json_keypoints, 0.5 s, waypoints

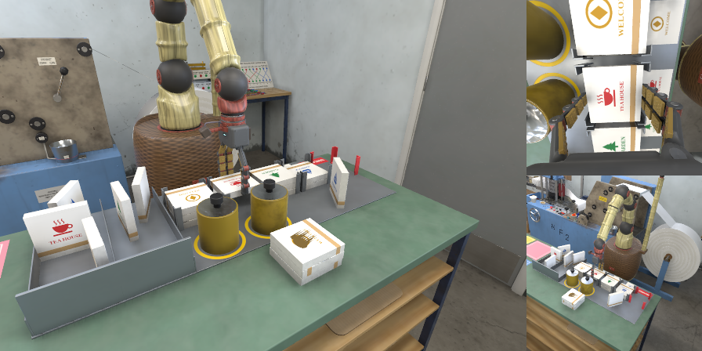R 489 10 68, 0 0 -100, -100 0 0, 103. Base. Camera 1180 -327 456, -76 48 -43, 53 85 1
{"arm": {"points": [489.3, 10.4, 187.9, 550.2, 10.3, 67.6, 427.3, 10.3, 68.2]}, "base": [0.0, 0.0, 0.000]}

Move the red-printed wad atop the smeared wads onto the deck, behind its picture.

{"arm": {"points": [489.6, 10.6, 145.1, 564.9, 10.4, 24.6, 412.9, 10.5, 25.6]}, "base": [0.1, 0.0, 0.000]}
